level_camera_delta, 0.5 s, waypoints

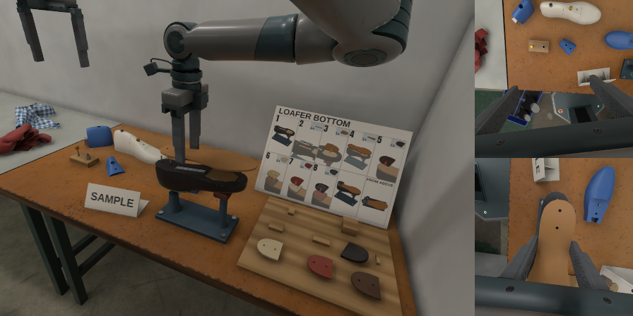R -100 312 578, 0 100 0, 37 0 93, 58. L -476 145 750, 0 100 0, 99 0 -16, 128. Base. Camera 521, 4 48 88, 100 -9 0

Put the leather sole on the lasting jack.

R482512498500501501488 L501499500500500500500 B500500500
